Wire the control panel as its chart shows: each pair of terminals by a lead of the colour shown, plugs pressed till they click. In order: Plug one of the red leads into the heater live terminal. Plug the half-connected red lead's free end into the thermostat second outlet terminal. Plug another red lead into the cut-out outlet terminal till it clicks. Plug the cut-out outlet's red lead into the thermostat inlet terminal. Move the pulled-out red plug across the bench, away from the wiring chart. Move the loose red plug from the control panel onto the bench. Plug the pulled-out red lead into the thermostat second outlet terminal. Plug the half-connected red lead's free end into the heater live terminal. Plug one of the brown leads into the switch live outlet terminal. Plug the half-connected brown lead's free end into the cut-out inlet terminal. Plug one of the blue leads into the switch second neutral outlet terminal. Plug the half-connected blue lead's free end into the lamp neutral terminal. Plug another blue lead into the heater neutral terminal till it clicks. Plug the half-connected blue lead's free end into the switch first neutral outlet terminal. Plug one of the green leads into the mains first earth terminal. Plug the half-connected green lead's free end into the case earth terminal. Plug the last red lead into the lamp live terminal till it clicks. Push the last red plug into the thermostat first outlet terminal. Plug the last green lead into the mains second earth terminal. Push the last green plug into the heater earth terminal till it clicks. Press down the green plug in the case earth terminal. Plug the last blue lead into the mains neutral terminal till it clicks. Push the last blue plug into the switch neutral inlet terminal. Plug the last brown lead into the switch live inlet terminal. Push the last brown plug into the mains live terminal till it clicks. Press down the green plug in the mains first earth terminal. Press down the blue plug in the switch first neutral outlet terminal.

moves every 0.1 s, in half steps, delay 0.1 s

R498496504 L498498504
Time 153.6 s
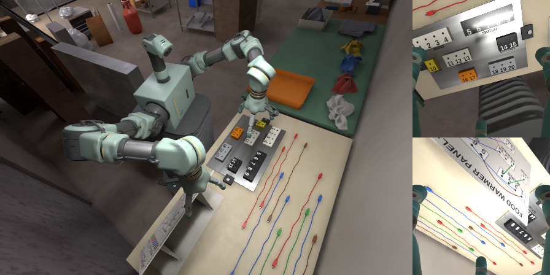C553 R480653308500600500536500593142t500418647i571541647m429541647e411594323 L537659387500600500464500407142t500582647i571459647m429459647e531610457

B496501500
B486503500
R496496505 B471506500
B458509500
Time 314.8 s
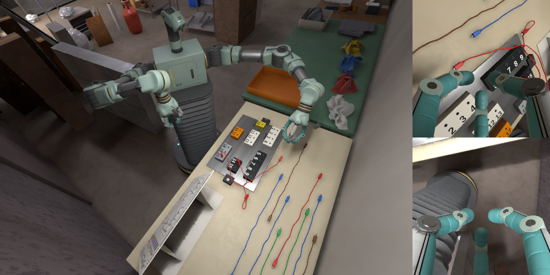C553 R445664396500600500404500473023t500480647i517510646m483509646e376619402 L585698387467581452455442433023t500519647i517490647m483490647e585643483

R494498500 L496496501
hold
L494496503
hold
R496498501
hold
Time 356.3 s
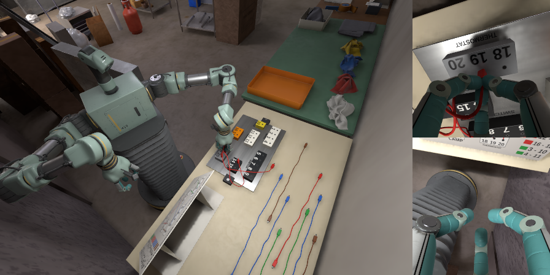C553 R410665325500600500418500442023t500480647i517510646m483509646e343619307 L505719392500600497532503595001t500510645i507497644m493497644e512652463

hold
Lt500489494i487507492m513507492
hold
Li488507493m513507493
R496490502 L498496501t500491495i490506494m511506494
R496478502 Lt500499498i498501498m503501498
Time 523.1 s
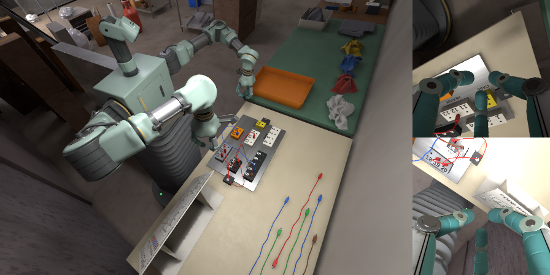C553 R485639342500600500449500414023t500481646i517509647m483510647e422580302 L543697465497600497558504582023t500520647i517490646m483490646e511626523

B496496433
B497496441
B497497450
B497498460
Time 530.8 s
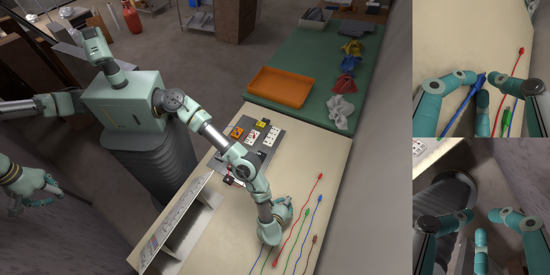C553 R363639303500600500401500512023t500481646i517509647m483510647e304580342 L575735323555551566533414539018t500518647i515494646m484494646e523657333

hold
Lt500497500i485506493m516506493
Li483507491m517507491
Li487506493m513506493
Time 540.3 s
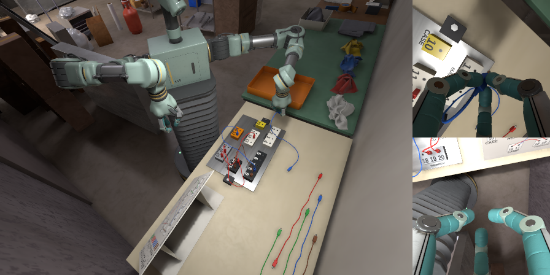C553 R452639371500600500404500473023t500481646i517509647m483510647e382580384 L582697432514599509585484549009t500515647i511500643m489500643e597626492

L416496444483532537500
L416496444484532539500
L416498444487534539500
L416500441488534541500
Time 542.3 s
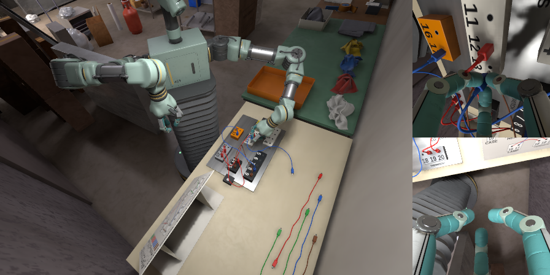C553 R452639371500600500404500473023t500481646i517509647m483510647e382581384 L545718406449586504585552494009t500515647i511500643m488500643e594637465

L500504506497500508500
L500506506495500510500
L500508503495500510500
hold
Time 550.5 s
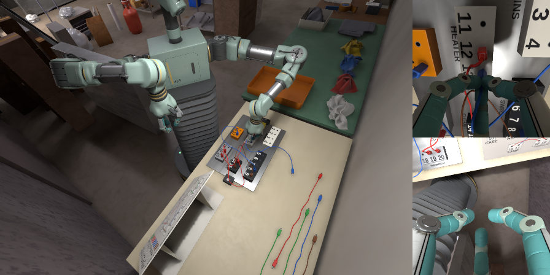C553 R452639371500600500404500473023t500481646i517509647m483510647e382580384 L544719407496600500600504494002t500509645i507496645m492496644e590629453

Lt500510501i510494502m490494502
L499498501t500508501
Lt500503501
Li501499500m499499500
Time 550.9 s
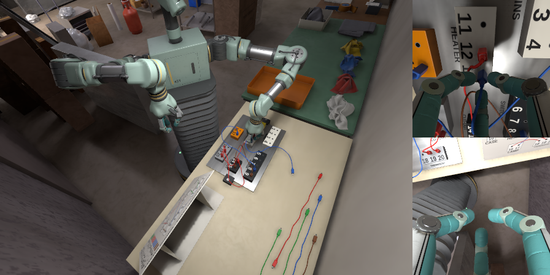C553 R452639371500600500404500473023t500481646i517509647m483510647e382580384 L544719407496600501600504494023t500520646i517491647m483491646e590630453

L499492501
L499478501t500499500
L499460501499502499500
L499436501499508499500
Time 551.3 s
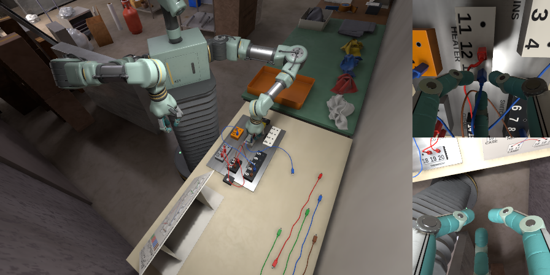C553 R452639371500600500404500473023t500481646i517509647m483510647e382580384 L544718407496600501600504494023t500520647i517490647m483490646e590629453

L499420501500514500500
L499422501500528500500
L497432500500540500500e494454497
L497444497501548499500
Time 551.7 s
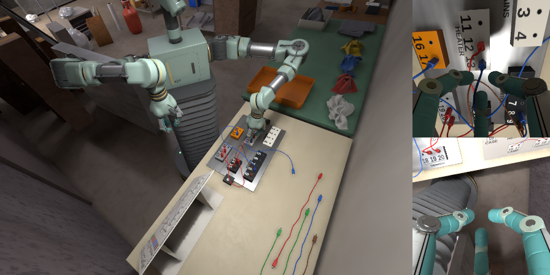C553 R452639371500600500404500473023t500481646i517509647m483510647e382580384 L544706407496600500598504482023t500519647i517490647m483490646e591622455

L497452497501552499500
L497454497501552499500
L496454496499554499500
L496454496499552499500
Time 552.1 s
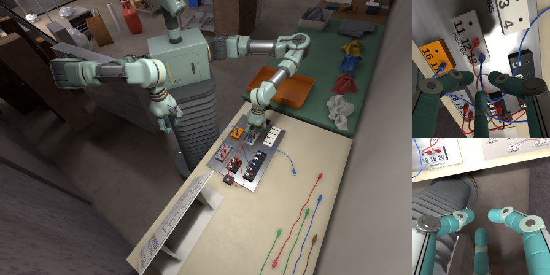C553 R452639371500600500404500473023t500481646i517509647m483510647e382580384 L544699406497600502591503458023t500519647i517490647m483490646e590617455

L496454496499554499500
L497454494500552500500
L497454494500554500500
L497454494500552500500
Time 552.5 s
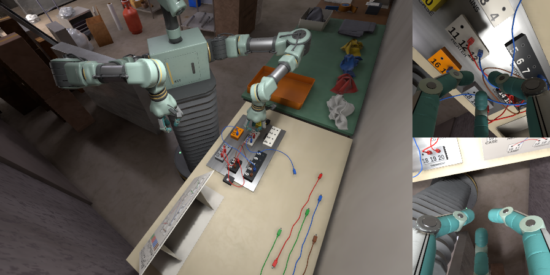C553 R452639371500600500404500473023t500481646i517509647m483510647e382580384 L544692405498600502572503431023t500519647i517490647m483490646e589611455

L497454494499554499500
L497454494499552499500
L497454494499554499500e489464497
L497454494500554500500
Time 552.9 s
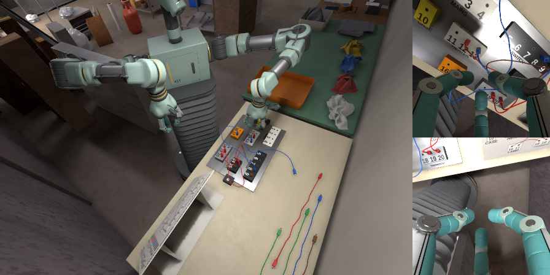C553 R452639371500600500404500473023t500481646i517509647m483510647e382580384 L544685404499600502550502413023t500519647i517490647m483490646e588606455

L497454494500554500500
L497454494500552500500
L497454494499552499500
L497454494499552499500
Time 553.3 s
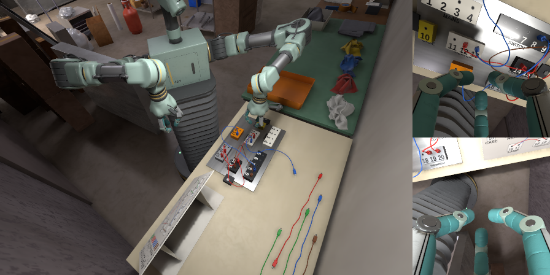C553 R452639371500600500404500473023t500481646i517509647m483510647e382581384 L544678402500600502523502403023t500519647i517490647m483490646e586601455

L497454494500554500500
L497454494500554500500
L496454496500554500500
L495454494499552501500
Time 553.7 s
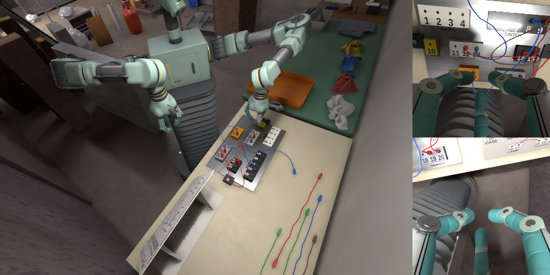C553 R452639371500600500404500473023t500481646i517509647m483510647e382580384 L544671401500600502493502400023t500519647i517490647m483490646e585597455

L496454493499552501500
L496454493499552501500
L497456494499554499500
L497454494499554499500
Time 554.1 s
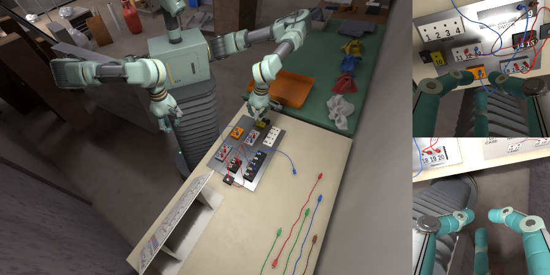C553 R452639371500600500404500473023t500481646i517509647m483510647e382581384 L543664400500600501465501406023t500519647i517490647m483490646e584593456

L497454494500554500500
L497454494500552500500e486470499
L497454494500552500500
L497454494499554501500
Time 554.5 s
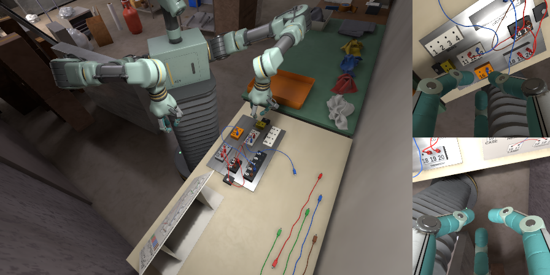C553 R452639371500600500404500473023t500481646i517509647m483510647e382580384 L543658399500600501443501418023t500519647i517490647m483490646e582590456

L497454494499552501500
L496454496500544500500
L497458494500532500500
L497468497500520500500
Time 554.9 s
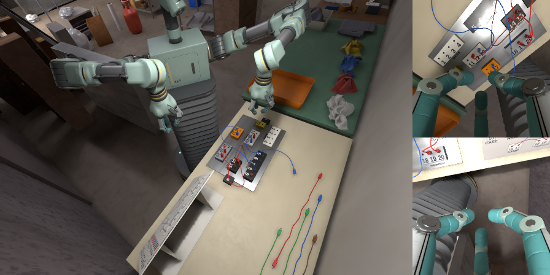C553 R452639371500600500404500473023t500481646i517509647m483510647e382580384 L543651398500600500422500438023t500519647i517490647m483490646e580585457

hold
hold
hold
hold
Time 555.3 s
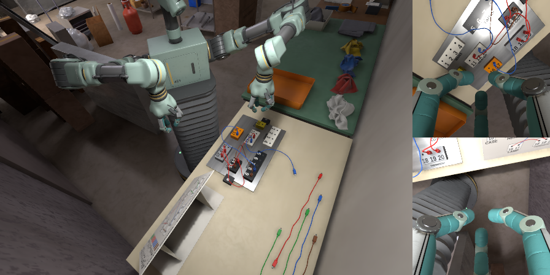C553 R452639371500600500404500473023t500481646i517509647m483510647e382580384 L543649397500600500419500441023t500519647i517490647m483490646e580585457

B501499500
B506493500
B515482500
B525470500
B533461500
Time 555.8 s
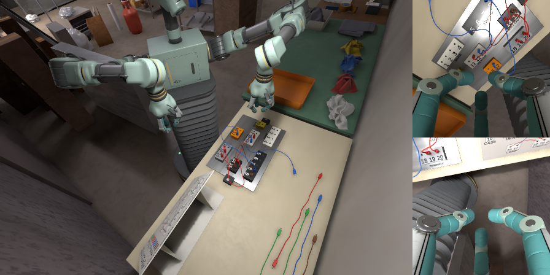C553 R450638368500600499404499473023t500481646i517509647m483510647e377581377 L541649394499600500419499441023t500519647i517490647m483490646e575584450

B536456500
B536457500
B531463500
B522474501
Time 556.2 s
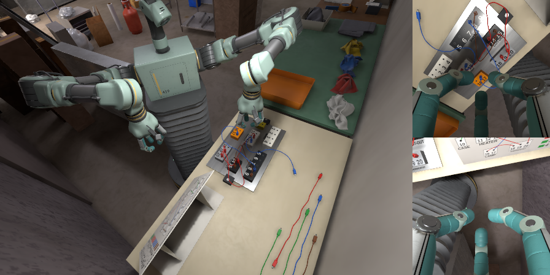C553 R436640348501600501404501473023t500481646i517509647m483510647e367581362 L527649374500600501419501441023t500519647i517490647m483490646e565584435

B510487501
L512496519
hold
hold
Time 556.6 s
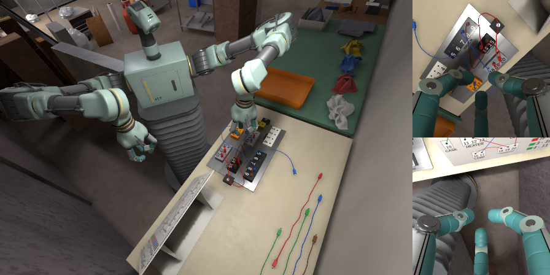C553 R433639343500600500404500473023t500481646i517509647m483510647e363580355 L523649369500600500419500441023t500519647i517490647m483490646e561585430

hold
hold
hold
hold
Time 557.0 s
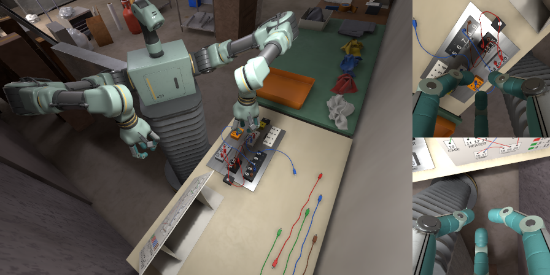C553 R433639343500600500404500473023t500481646i517509647m483510647e363581355 L524649369500600500419500441023t500519647i517490647m483490646e560584429

hold
hold
hold
hold
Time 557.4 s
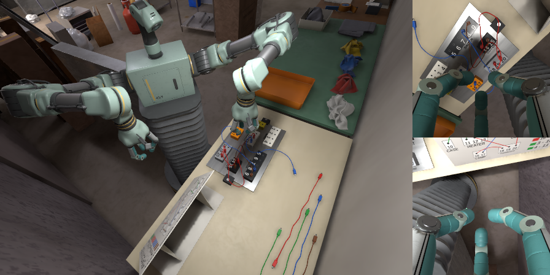C553 R433639343500600500404500473023t500481646i517509647m483510647e363580355 L524649369500600500419500441023t500519647i517490647m483490646e560584429

hold
hold
L510508502497500503500t500499500i499501500
L525522507495498507500t500495498i494503498m505503498
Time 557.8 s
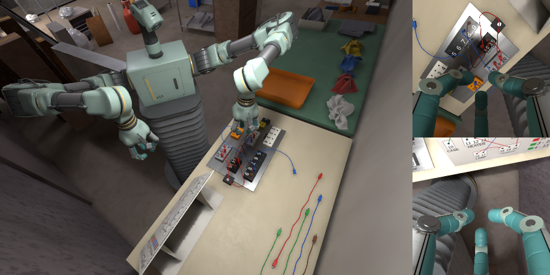C553 R433639342500600500404500473023t500481646i517509647m483510647e363580355 L524649368500600500419500441023t500519647i517490647m483490646e560585429

L549540509490496512500t500499500i499501500m502501500
L568556509486494518500t500497498i496502498m504502498
L586572508482492522500t500502501i502499501m499499501
L597584508480490526500
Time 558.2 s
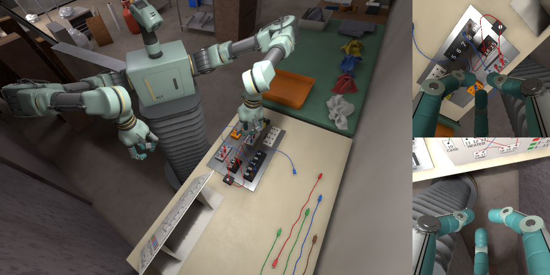C553 R432639343500600500404500473023t500481646i517509647m483510647e363580355 L529654369494600496420493440017t500517646i514492646m486492645e565591434

L604592510476488527500
L607594510475486529500m499500501
L608594512473484527500
L608594512473484527500
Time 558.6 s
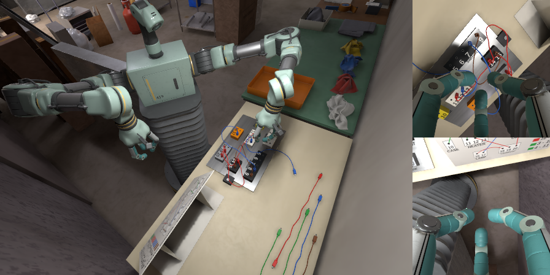C553 R433639342500600500404500473023t500481646i517509647m483510647e363580355 L545668369480597484426475437020t500518647i515491646m485491646e574607447

L607596513473482527500
L606596512472480526500
L606598512472478526500
L604598510471474524500
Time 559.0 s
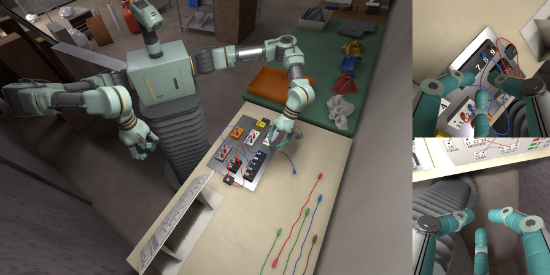C553 R433639343500600500404500473023t500481646i517509647m483510647e363581355 L562683370467589469438455436020t500518647i516491647m484491647e577620459

L600602511471472521500
L594602511469468520500
L583604511470464517500
L572602510471460516500
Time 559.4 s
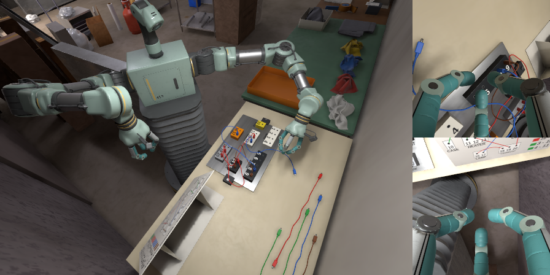C553 R433639343500600500404500473023t500481646i517509647m483510647e363581355 L577699371462578451454438437020t500518647i516491647m484491647e578629463

L560598510473458512500
L548592508474456510500
L538584506476456509500
L531576507478458506500e493552495
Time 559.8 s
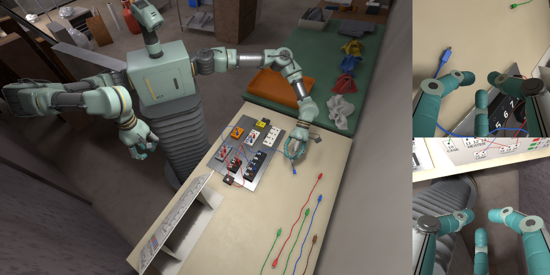C553 R433639343500600500404500473023t500481646i517509647m483510647e363581355 L589715372468566432473425440020t500518647i516491647m484491647e577637463

L525562507484466504500e495546488
L518548505490476501500
L510528502
hold
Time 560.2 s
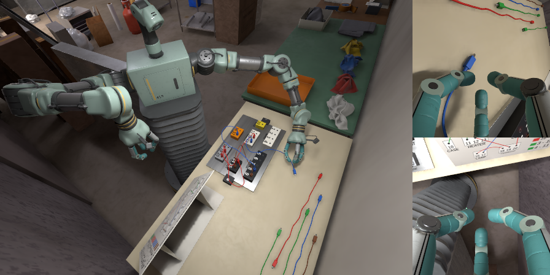C553 R433639343500600500404500473023t500481646i517509647m483510647e363581355 L594726372481558421487419443020t500518647i516491647m484491647e576644463

hold
hold
hold
L498500486500492500500
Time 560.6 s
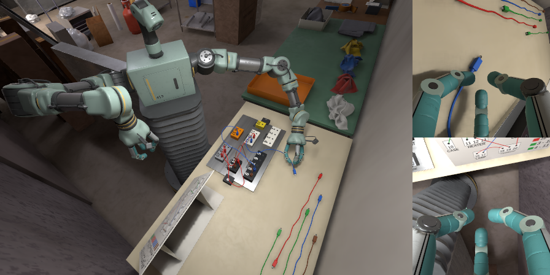C553 R433639343500600500404500473023t500481646i517509647m483510647e363581355 L595728372483558420488418444020t500518647i516491647m484491647e576645462

L499508469501484501500
L498518450503476500500
L497528446503474500500
L498530459501478499500
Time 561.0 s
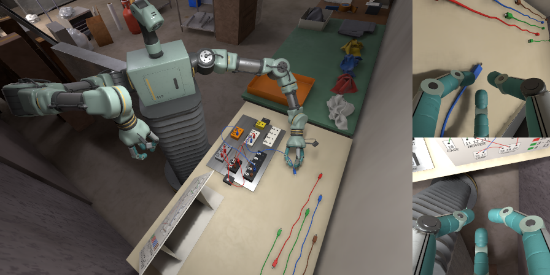C553 R433639343500600500404500473023t500481646i517509647m483510647e363581355 L595730367489558419493419442020t500518647i516491647m484491647e576647460

L497530479501486499500
L497520494
L497510500
hold
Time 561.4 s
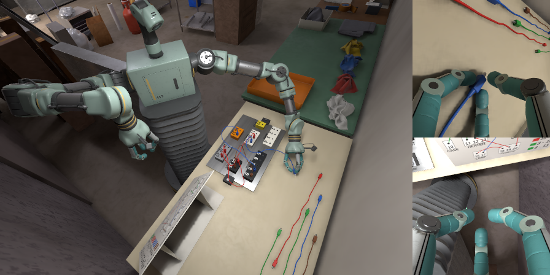C553 R433639343500600500404500473023t500481646i517509647m483510647e363581355 L595734363496559419497419441019t500518647i515493646m484493646e575651457

Lm500497501
Li500496501
Lm500496501
Lt500497500i485506493m515506493
Li484507491m517507491
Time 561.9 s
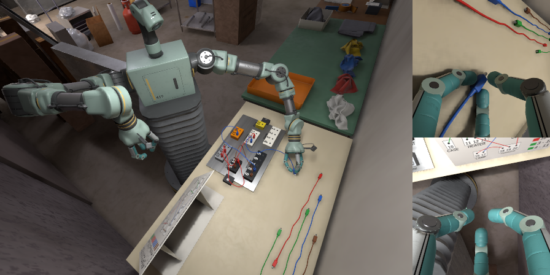C553 R433639343500600500404500473023t500481646i517509647m483510647e363581355 L595735363496559419498419441018t500518647i515494646m485494646e575651457

Li487505493m513506493
Li488501495m512501494
hold
hold
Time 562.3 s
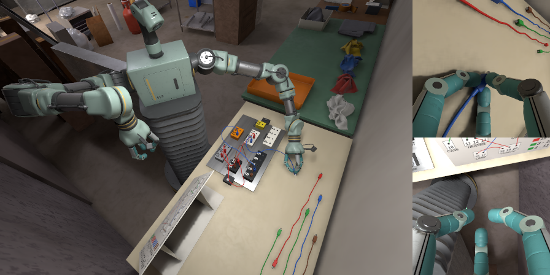C553 R433639342500600500404500473023t500481646i517509647m483510647e363581355 L595735363496559419497419441010t500515647i512497644m489497644e575652457

hold
hold
hold
hold
hold
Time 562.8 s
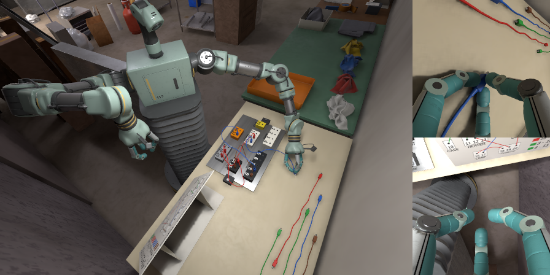C553 R433639342500600500404500473023t500481646i517509647m483510647e363581355 L595735363496559419497419441010t500515647i512497644m489497644e575652457

hold
Li483506490m516506490
hold
Li484505490
Li485502492m517503491
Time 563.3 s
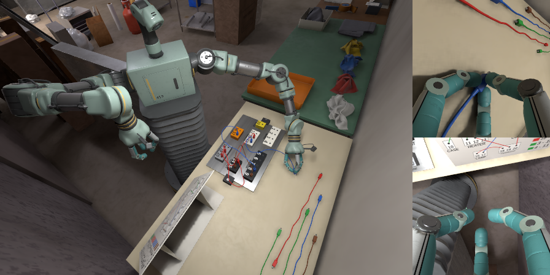C553 R433639343500600500404500473023t500481646i517509647m483510647e363581355 L595735363496559419497419441009t500515647i511499643m489500643e575652457

Lm517502491
hold
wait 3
L497478500503502500500
L496460498506506500500
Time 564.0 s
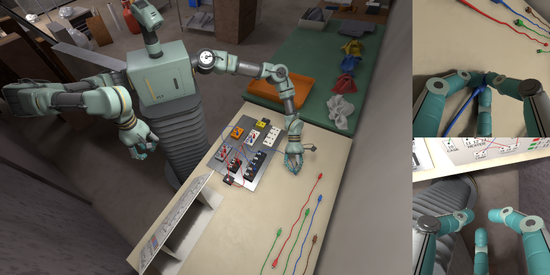C553 R433639343500600500404500473023t500481646i517509647m483510647e363581355 L595735363496559419497419441009t500515647i511499643m489500643e575651457

L490444498513514499500
L484438501521520497500
L479434500529526496500
L477432502533530494500e507414461
